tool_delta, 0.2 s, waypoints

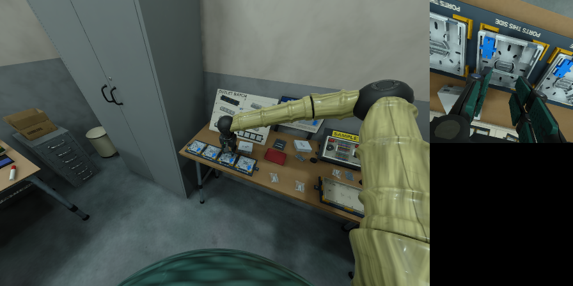R 86 582 617, 14 95 27, -89 0 45, 39. Base. Camera 1434, 0 65 76, 100 0 0

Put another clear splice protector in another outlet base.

R495512484500500500493
